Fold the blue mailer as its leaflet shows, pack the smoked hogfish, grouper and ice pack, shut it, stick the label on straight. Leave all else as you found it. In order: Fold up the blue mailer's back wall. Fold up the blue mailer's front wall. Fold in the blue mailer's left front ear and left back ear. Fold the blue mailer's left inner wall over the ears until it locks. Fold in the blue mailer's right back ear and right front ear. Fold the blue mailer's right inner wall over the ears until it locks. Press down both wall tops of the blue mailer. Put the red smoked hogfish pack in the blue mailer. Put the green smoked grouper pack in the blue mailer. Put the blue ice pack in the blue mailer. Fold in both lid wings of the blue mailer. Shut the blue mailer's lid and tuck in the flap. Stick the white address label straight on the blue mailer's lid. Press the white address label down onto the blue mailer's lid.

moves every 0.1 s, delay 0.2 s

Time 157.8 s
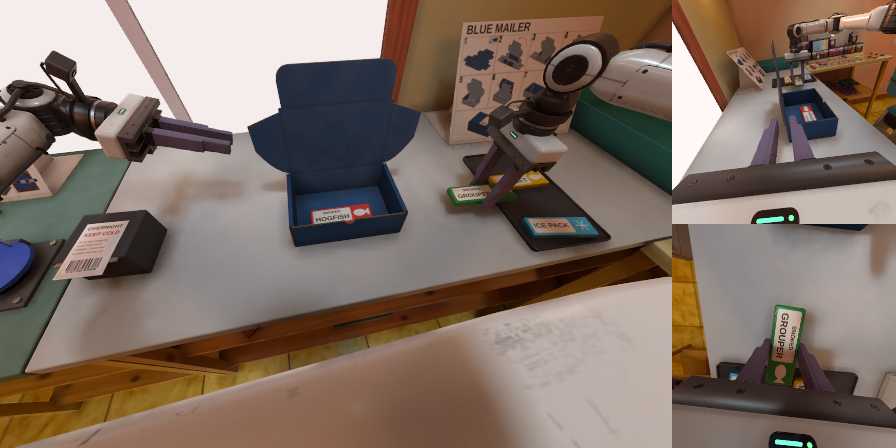C554 R582597343500600500490500599049e624530281 L446565349594531513514500401020e382550265 E486554

R465463498500499500500
R454462496e482482524
R445469494499499500500e475478529
R438479493
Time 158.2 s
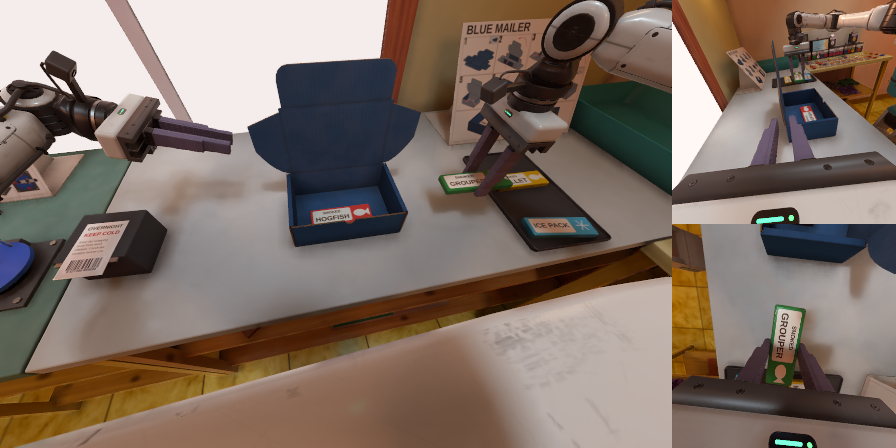C554 R567583342500600501489500599049e619525288 L446565349594531513513500401020e382550265 E486554

R435489492500499501500
R434495492500498501500
R434498491e458488530
R433500491500499501500e453488528
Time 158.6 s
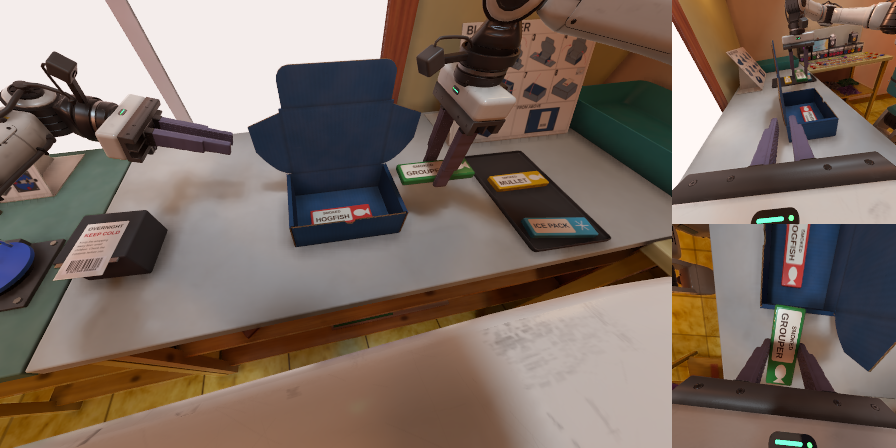C554 R539577339501600500487500599049e604518302 L446565349594531513514500401020e382550265 E486554

R433503491500499501500e450491525
R436505492500499501500e449495521
R449507493500499501500e457498515
R464508495
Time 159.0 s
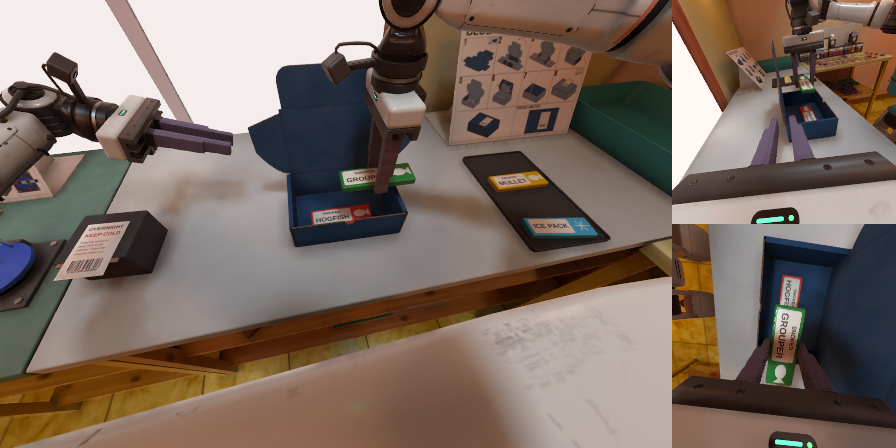C554 R510578335501600500485501599049e582514313 L446565349594531513514500401020e382550265 E486554

R482505498
hold
hold
hold
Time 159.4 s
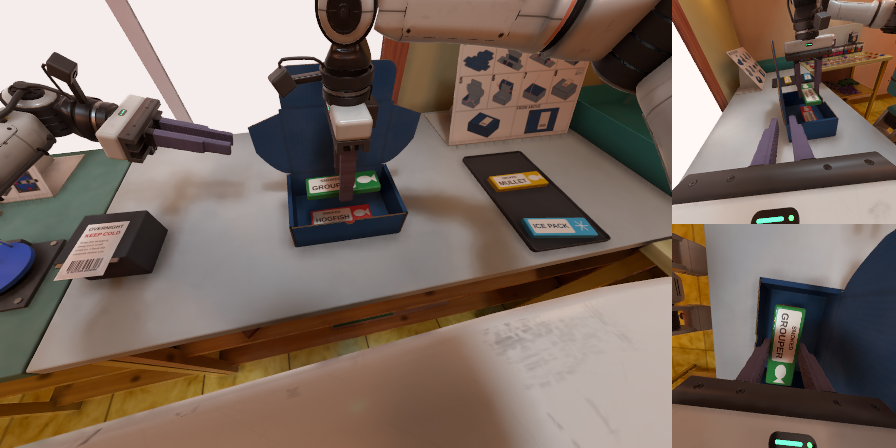C554 R500581333500600500485500599049e573514316 L446565349594531513514500401020e382550265 E486554

R500500500
hold
R498509501
R494525502500499500500
R494537502
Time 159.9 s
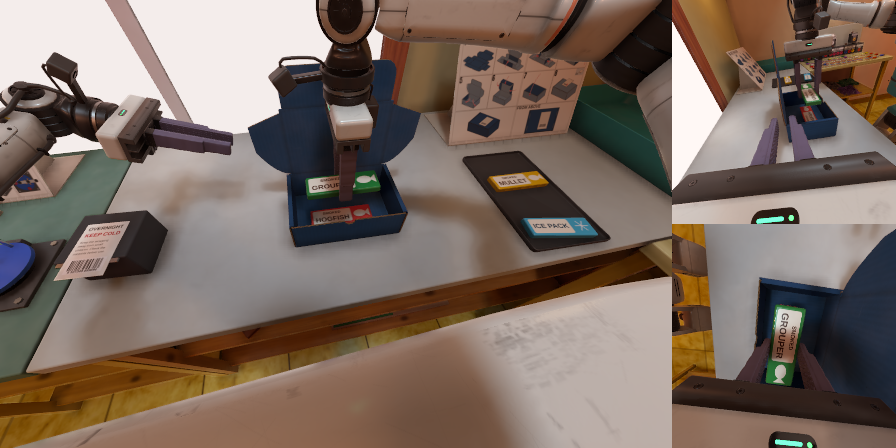C554 R500582334500600500485500599049e573515316 L446565349594531513514500401020e382550265 E486554

R497540501
R499536500e498515503
R500528500e498510502
R500517500501500500510
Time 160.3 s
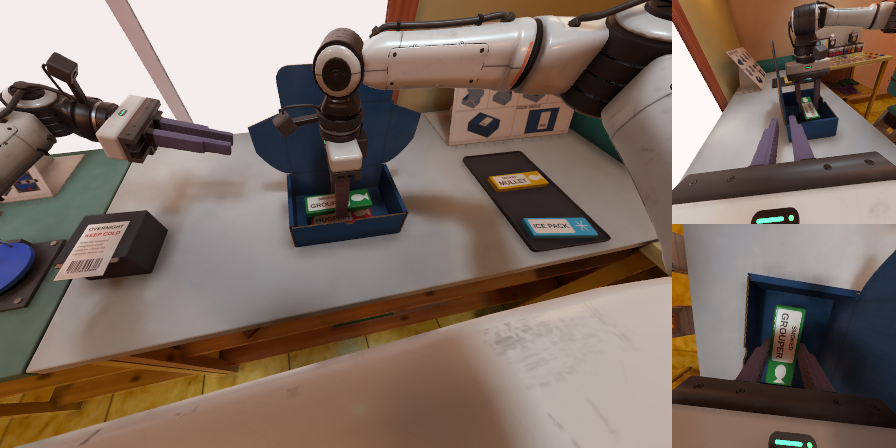C554 R498599334500600499484501599049e571523318 L446565349594531513514500401020e382550265 E486554

R500507500500500500508
R500502500
hold
hold
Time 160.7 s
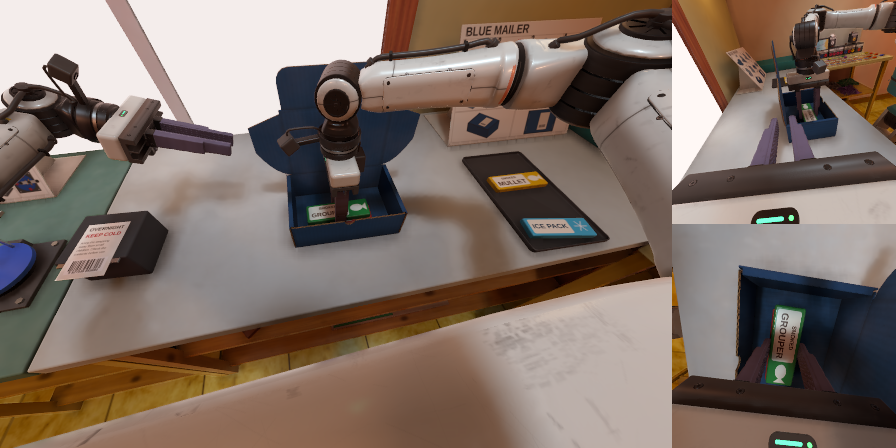C554 R498603334500600499484501599049e571525319 L446566349594531513514500401020e382550265 E486554

hold
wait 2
R503486501
R507469501
R517458502501501500500
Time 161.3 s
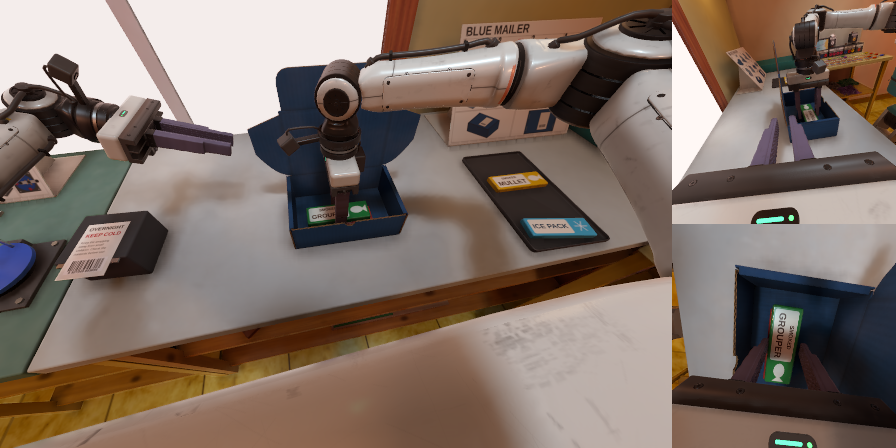C554 R498602334500600499484501599057e571524318 L446566349594531513514500401020e382550265 E486554

R530457504e527481489
R546465506500502500500e539485484
R557476507e548493479
R562486508499502500500e548502477
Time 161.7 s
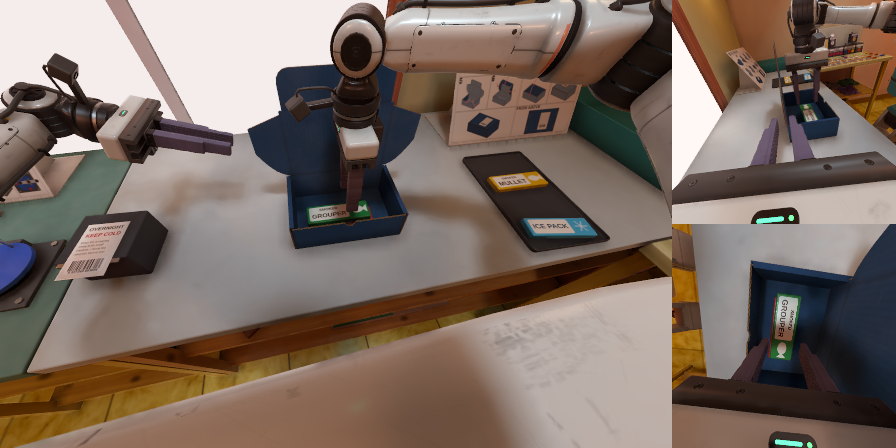C554 R508584336500600501485499599057e584516313 L446566349594531513514500401020e382550265 E486554

R563492508499502499500e545506475
R564496509500502499500e541507473
R565498509500502499500e540510470
R565499506500502499500e536512469
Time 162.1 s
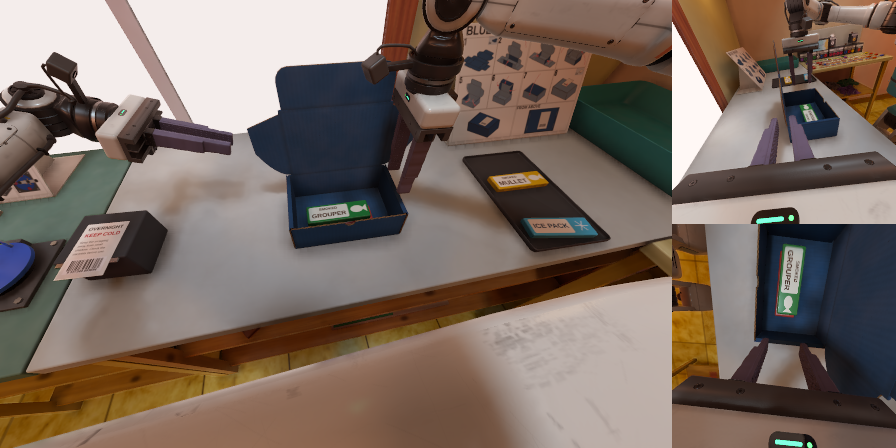C554 R536579339499600500488500599057e604518302 L446565349594531513514500401020e382550265 E486554

R564501502500502499500e532512468
R563505495500503499500e531513464
R563508489
R563509485500502499500
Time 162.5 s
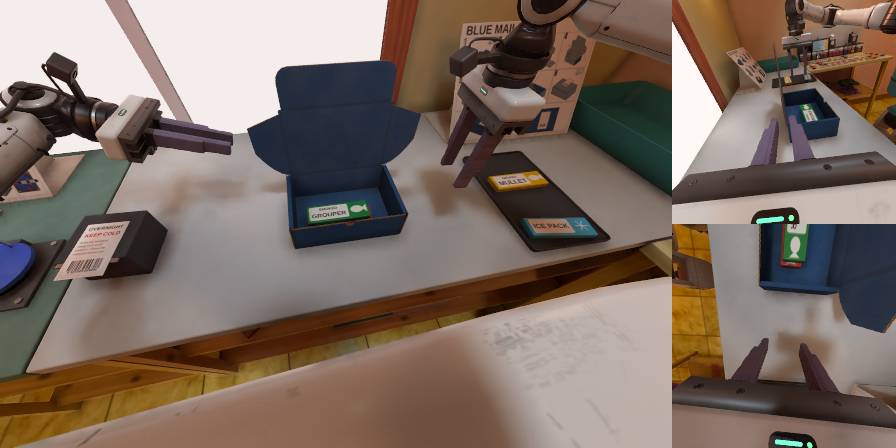C554 R564579340499600500491500600057e620524286 L446565349594531513514500401020e382550265 E486554

R562509483500502499500
R561510482500502499500
R561512483500503499500
R560517484
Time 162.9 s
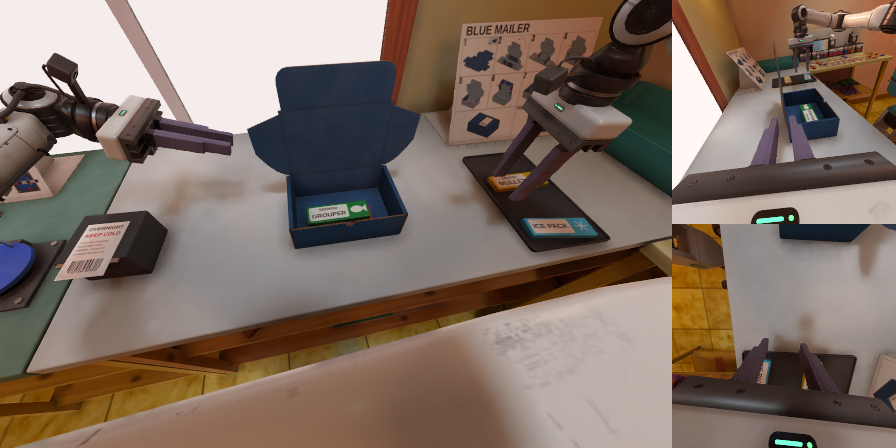C554 R592583334500600500495500600057e630532267 L446566349594531513514500401020e382550265 E486554

R556521485499502499500e506514468
R544521487e504511475
R530517491500501500500e502507483
R516509496e501503491
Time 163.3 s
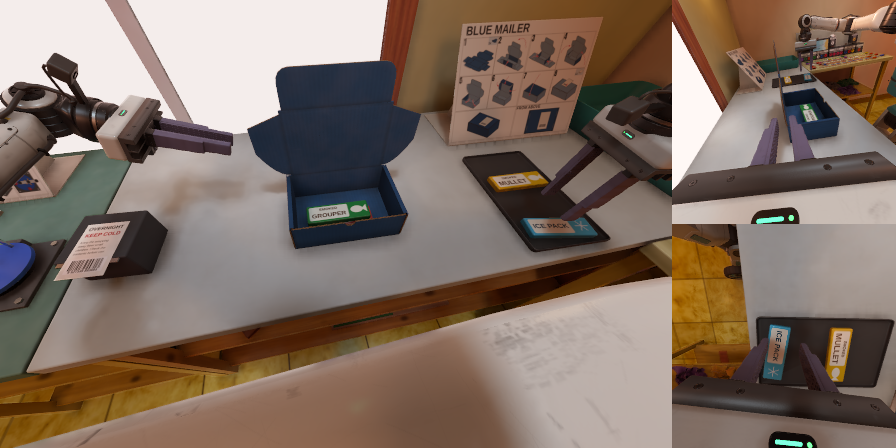C554 R617590326500600500498500600057e633537253 L446565349594531513514500401020e382550265 E486554

Re500502498
hold
R499500500
R500503500
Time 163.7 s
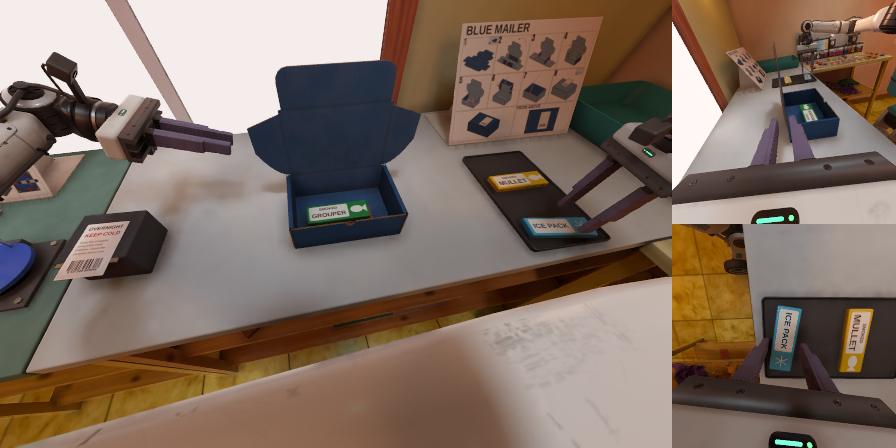C554 R623594325499600500499500600057e633538251 L446565349594531513514500401020e382550265 E486554

R500514501
R501526500500500500497
R501526500
R500519500500500500496
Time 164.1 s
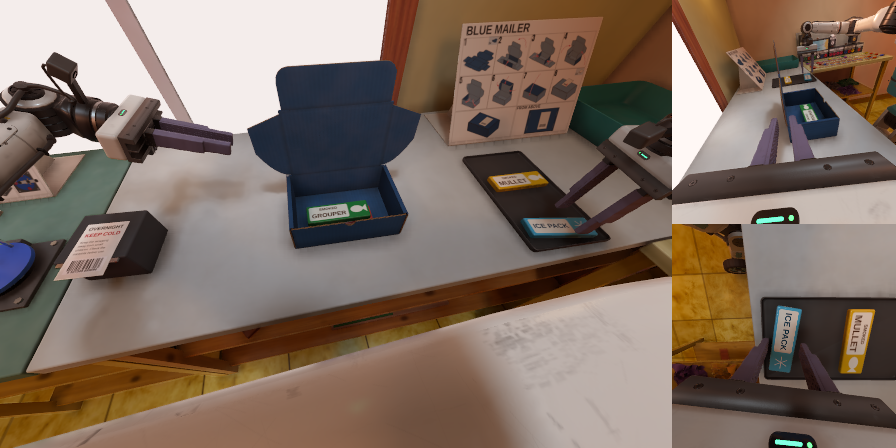C554 R623598325500600500499500600057e633538251 L446565349594531513514500401020e382550265 E486554

R499510500
hold
R500500500501500500497
hold
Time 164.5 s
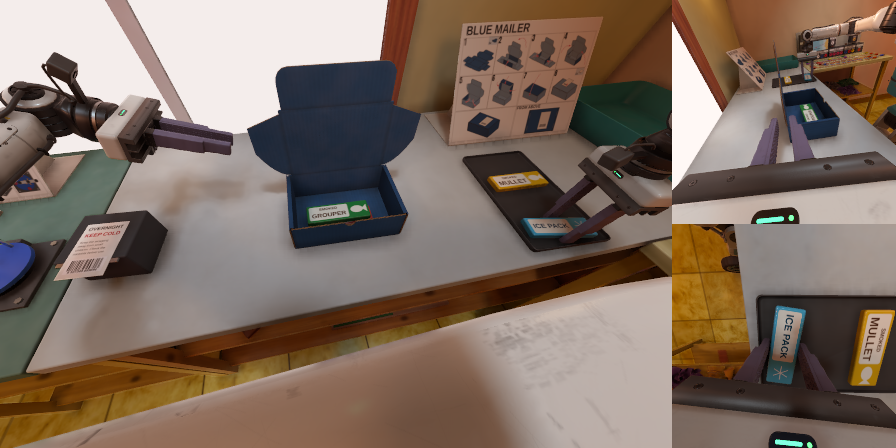C554 R623605325500600499499501600053e633538251 L446565349594531513514500401020e382550265 E486554

R500499500500500500497
hold
hold
R500500500
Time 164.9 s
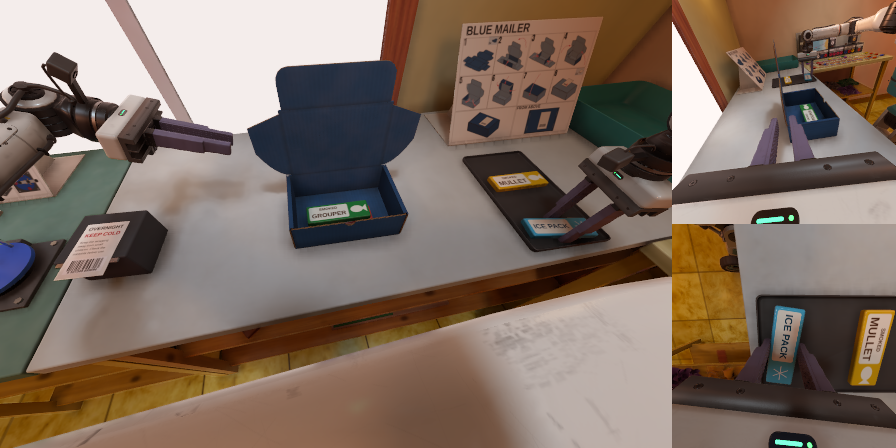C554 R623605325500600500498500600049e633538250 L446565349594531513514500401020e382550265 E486554

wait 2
R496485501
R490469503
R473462507500498500500
R456463511500497500500
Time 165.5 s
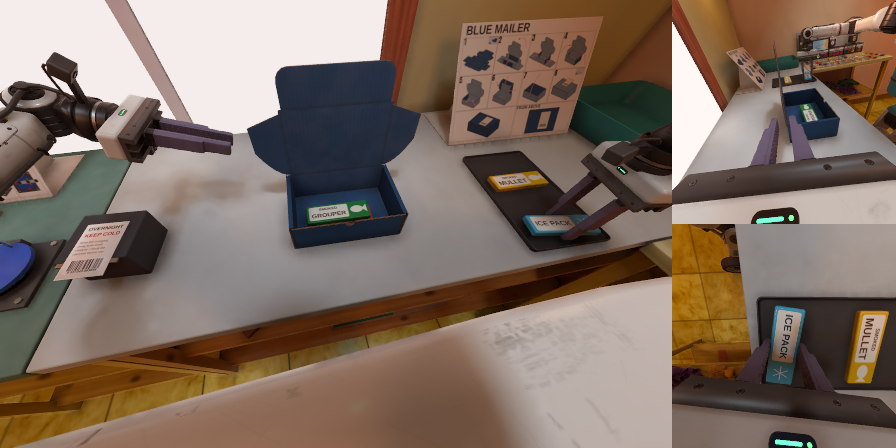C554 R621599325500600500498500600049e633537251 L446565349594531513514500401020e382550265 E486554

R445468515500496500500
R440475516499496500500
R436482516499496500500
R435486517500496500500
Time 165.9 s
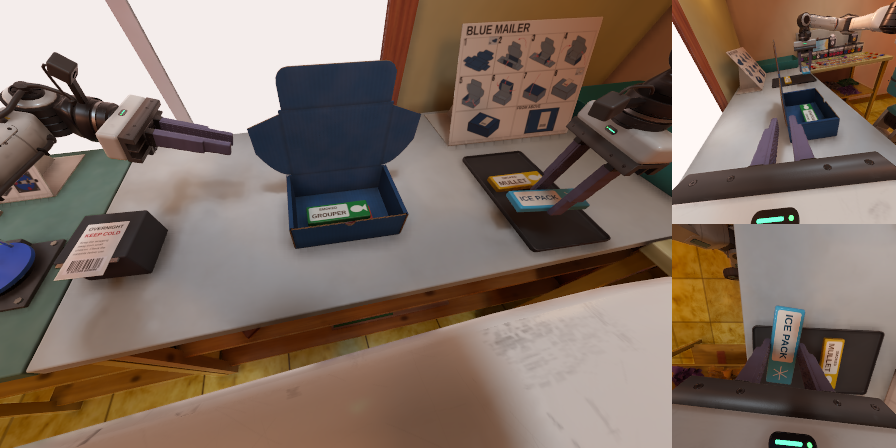C554 R599585331500600500493500600049e631532265 L446565349594531513514500401020e382550265 E486554

R435488517500496501500e477479544
R434488516500496501500
R434489513501496501500
R433492508500497501500
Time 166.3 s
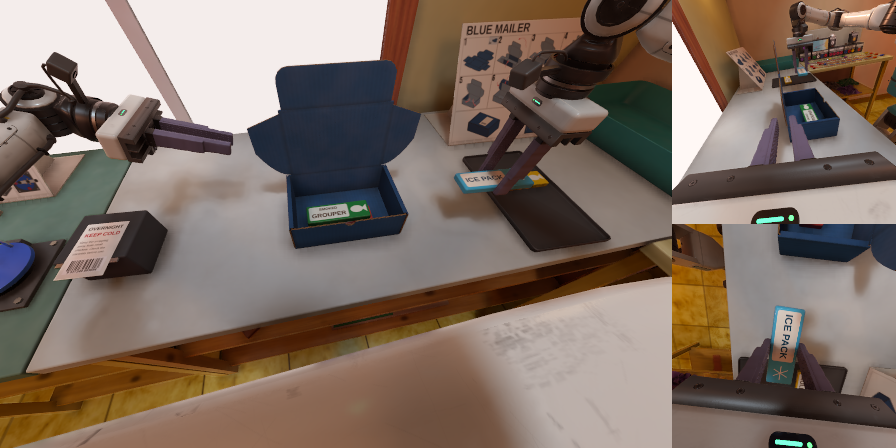C554 R570579339501600500487500599049e620523285 L446565349594531513514500401020e382550265 E486554

R434496500e464485535
R432499494e462485531
R432500491e458486529
R432501490
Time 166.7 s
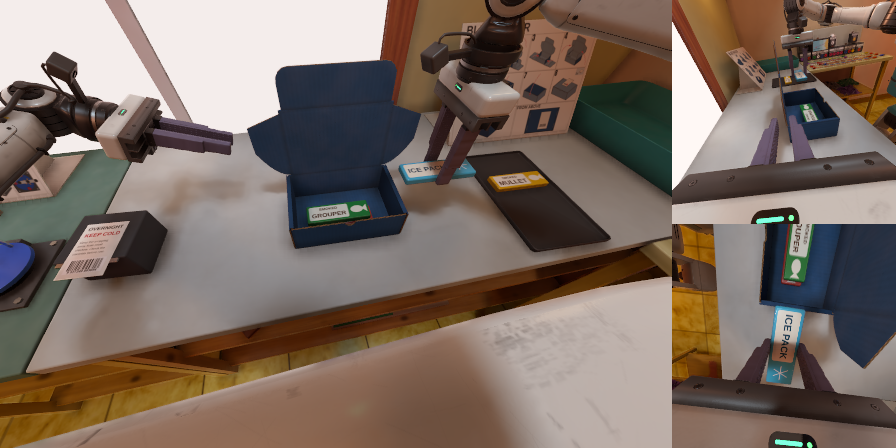C554 R540577339501600499484501599049e604517302 L446565349594531513514500401020e382550265 E486554

R433503490
R435506491
R447507493e457497515
R463508495e469498509
